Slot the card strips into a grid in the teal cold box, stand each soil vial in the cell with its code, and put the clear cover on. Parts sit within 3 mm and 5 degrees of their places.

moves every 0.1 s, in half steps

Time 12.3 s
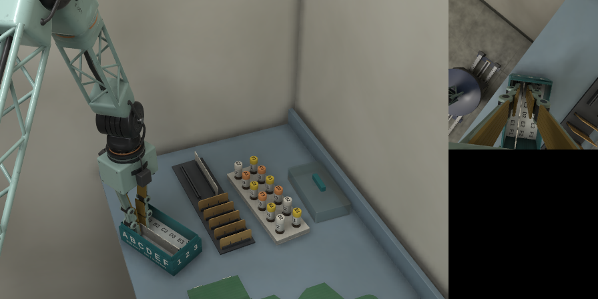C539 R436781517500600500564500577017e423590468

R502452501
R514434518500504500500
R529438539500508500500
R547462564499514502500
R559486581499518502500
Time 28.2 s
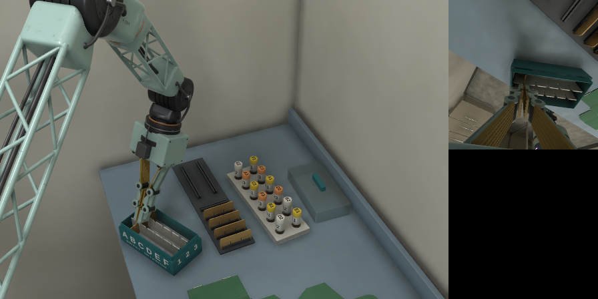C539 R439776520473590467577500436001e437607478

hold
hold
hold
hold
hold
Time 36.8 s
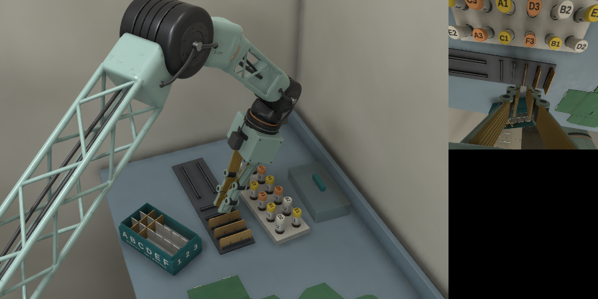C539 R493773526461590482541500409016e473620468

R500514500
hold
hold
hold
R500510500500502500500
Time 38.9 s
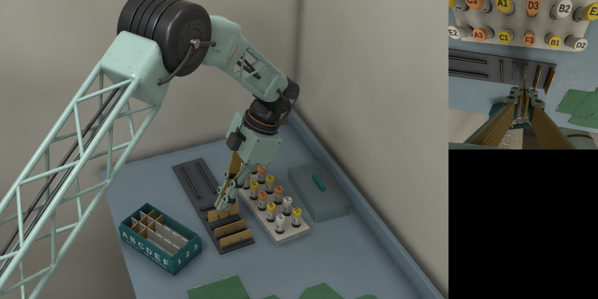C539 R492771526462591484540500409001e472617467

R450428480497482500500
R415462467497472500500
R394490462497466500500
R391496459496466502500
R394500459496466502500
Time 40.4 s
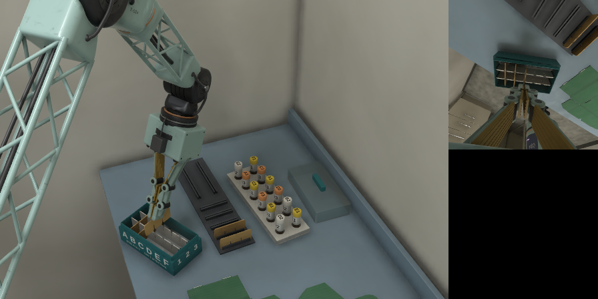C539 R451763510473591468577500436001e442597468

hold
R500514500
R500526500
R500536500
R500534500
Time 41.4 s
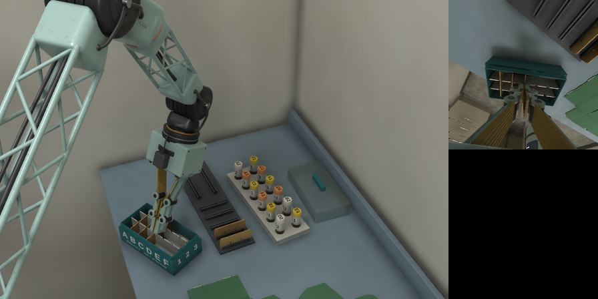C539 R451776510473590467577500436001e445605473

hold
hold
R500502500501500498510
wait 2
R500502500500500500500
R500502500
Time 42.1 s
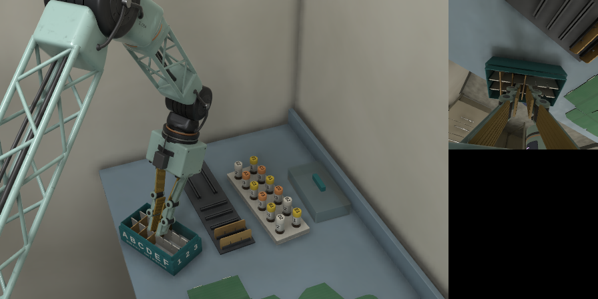C539 R451776510473591467577500436016e445605473

hold
R502490501
R503470500
R520458503500506500500
R553464509500516500500
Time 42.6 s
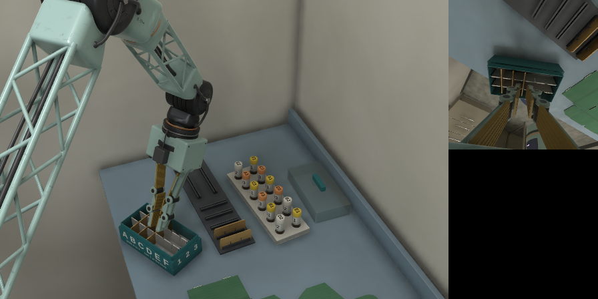C539 R452771511473591468576500435016e445602471

R584482515500524500500
R598496515500528500500
R601504515500530500500
R603508516500530500500
R601506515500528500500
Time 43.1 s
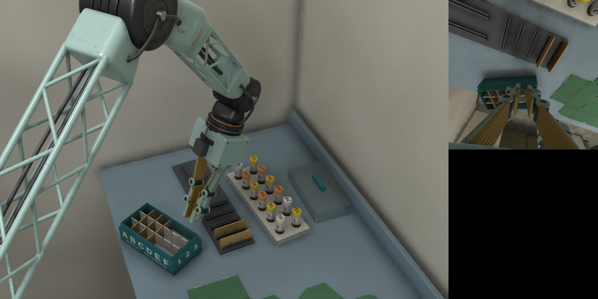C539 R476769515465590475558500419016e462607466

R597506517501528498500
R585512513501524498500
R567518510501520498500
R542526507501512498500
R519524504
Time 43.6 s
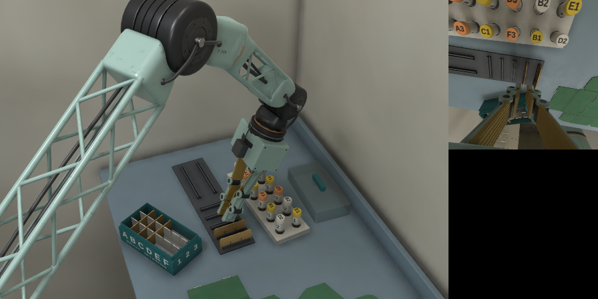C539 R496772518461590482541500409016e476617464

R503516502
R499508502
hold
R500500500501502498500
hold
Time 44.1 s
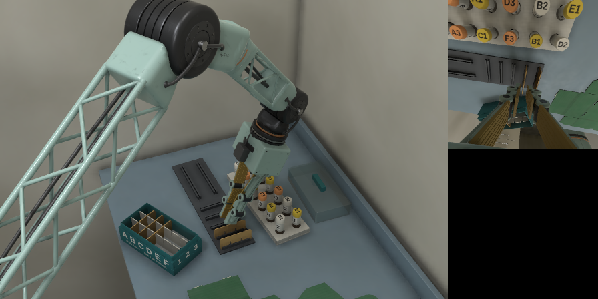C539 R496775518461591483541500409016e476618464

hold
hold
R498514499
R498528499
R498532499
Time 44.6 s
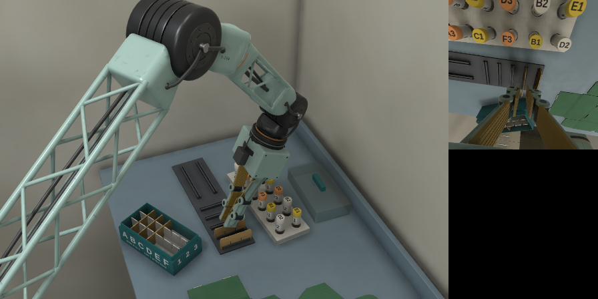C539 R496778518461591483540500409016e477619465

R500520500
R500508500
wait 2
R500500500
R500500500500500500484
hold
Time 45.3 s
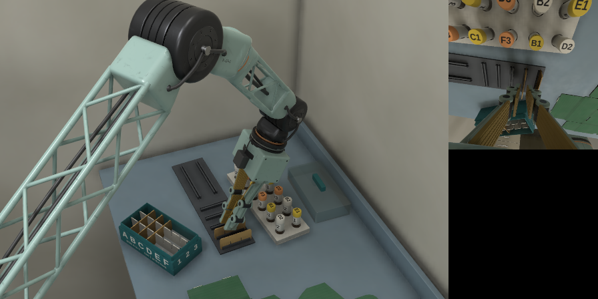C539 R496780518461591483540500409016e478621466

hold
hold
hold
hold
R500496500
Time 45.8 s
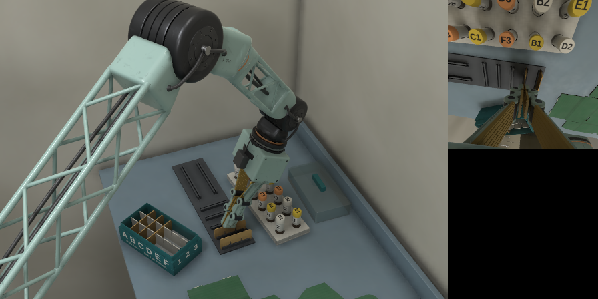C539 R496780518461591483540500409001e478621465

R500476500
R500450500
R496422499
R485408497500496500500
R453428486499484502500
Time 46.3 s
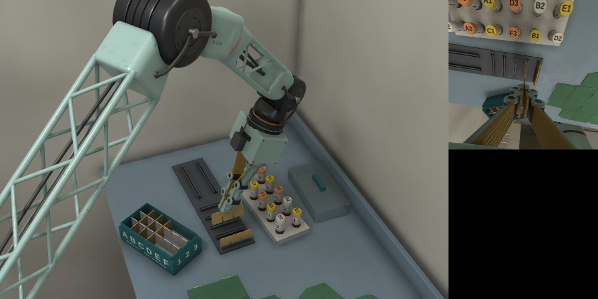C539 R494763517462591483542501409001e473611461

R421460476497472500500
R398488470497466500500
R395494467496464502500
R395500467496464502500
R398502470496466502500
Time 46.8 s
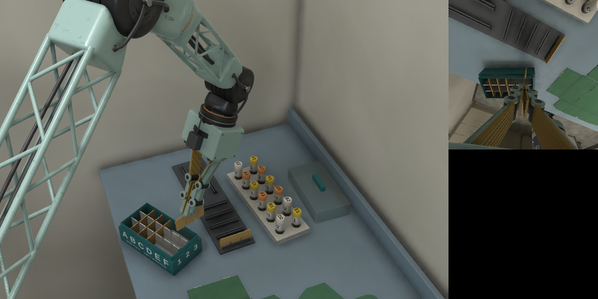C539 R468760509469591472567500426001e456598462

R412504475499472502500
R434506478499478502500
R462514487498486503500
R484518495
hold
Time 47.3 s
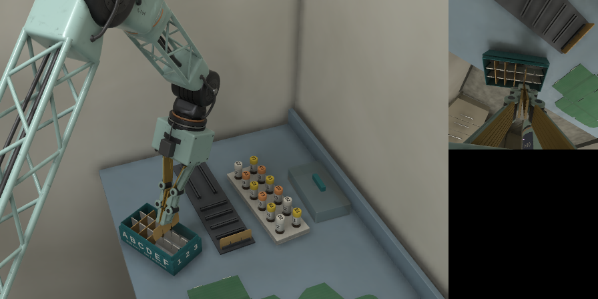C539 R456763505473591467577499436001e446595465

hold
hold
hold
R500514500
R500528500
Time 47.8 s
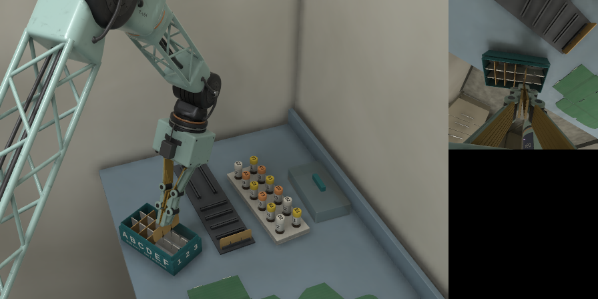C539 R456765505473591467577500436001e446596465

R500538500
R500534500
R500534500
R500534500
R500528500
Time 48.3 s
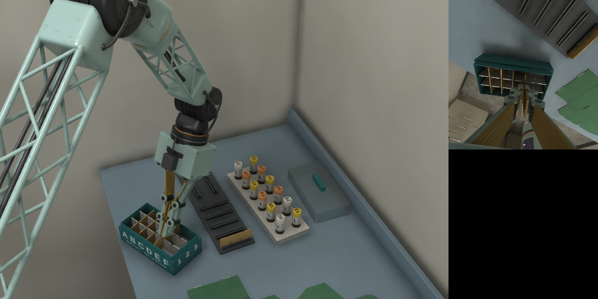C539 R456774505473590467577500436001e448603470

R500520500
R500510500
hold
hold
R500504500501500498510
hold
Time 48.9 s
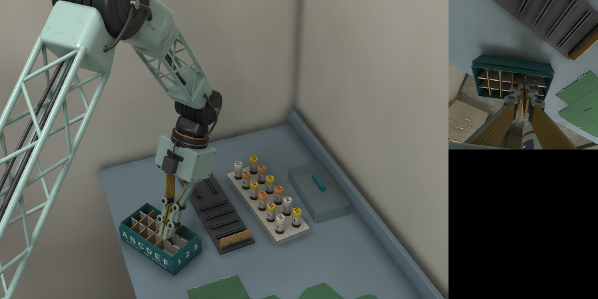C539 R456776505473590467577500436003e449604471

hold
hold
R500488500
R504464501500502500500
R529454501500510500500
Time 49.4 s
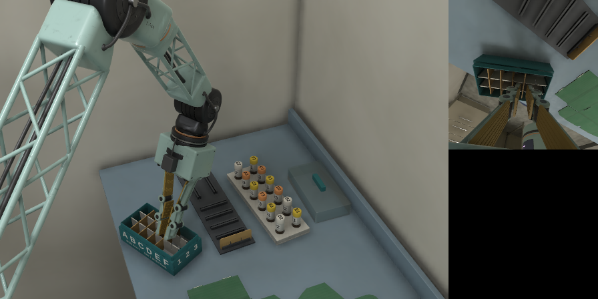C539 R457773506473591467576499436016e448602469

R571468505500520500500
R603490509500530503500
R616502508500534503500
R618506508500536500500
R616508508500534500500
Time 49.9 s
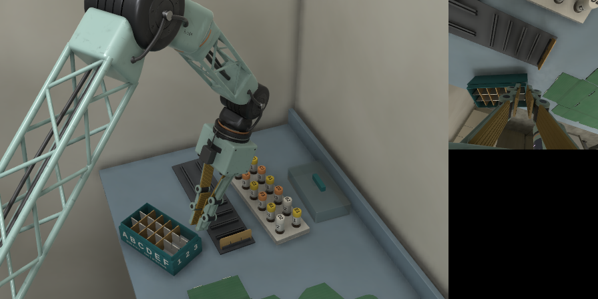C539 R481769507465590475558500419016e465605462

R606512508501532498500
R588518508501526498500
R560522507501518498500
R532526504
R508520499501502496500
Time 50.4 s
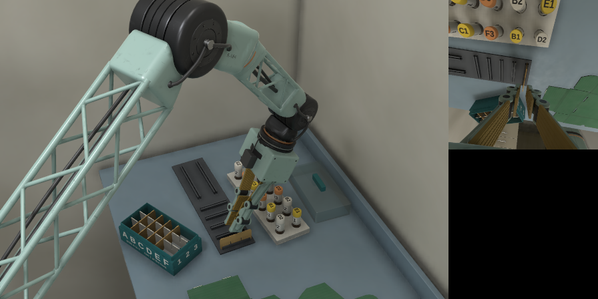C539 R500773509460590482541500409016e480615459

R500510500
R500502500
hold
R500500500500500500500
hold
hold
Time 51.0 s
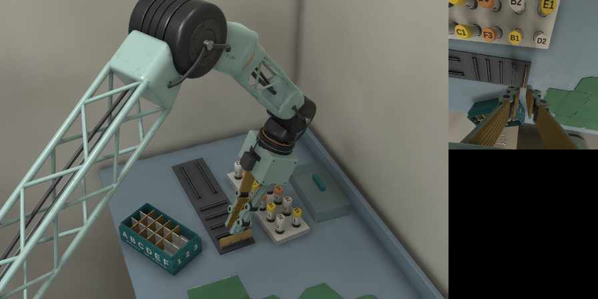C539 R500775509461591482541500409016e479615460

R498514499
R498528499500502500500
R498530499
R500520500
R500510500
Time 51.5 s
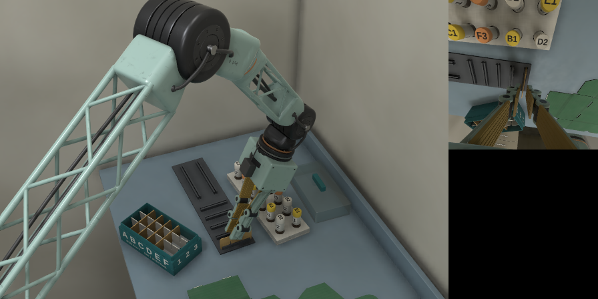C539 R500780509461590483540500408016e481618461

hold
hold
hold
R500500500500500500484
hold
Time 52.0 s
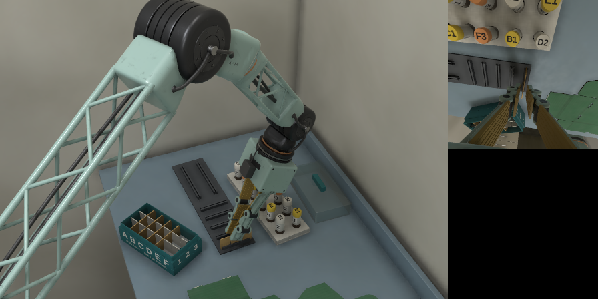C539 R500780509461591483540500408016e481618461

hold
hold
hold
hold
R500496500
R500478500
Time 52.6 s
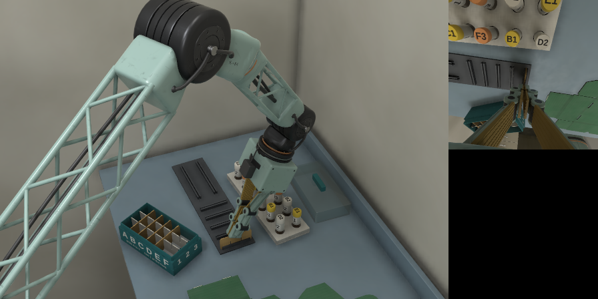C539 R500780509461591483540500408001e481618461

R500454500
R498424499500498500500
R490412497500496500500
R457426491499484502500
R425456484499474502500
